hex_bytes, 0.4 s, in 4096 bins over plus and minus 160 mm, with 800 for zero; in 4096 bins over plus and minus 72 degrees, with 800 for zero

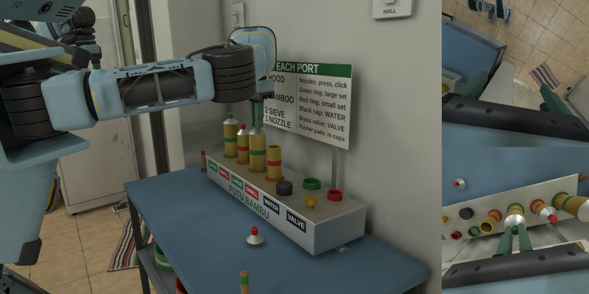R 86 238 950, 0 100 0, -46 0 89, 13. L -450 117 1199, 0 100 1, -66 -1 75, 110. Base. Camera 463, -2 30 95, 100 7 0

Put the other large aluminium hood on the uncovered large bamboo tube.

7FF7FF80A800800800BDD800800800800800800000800800800
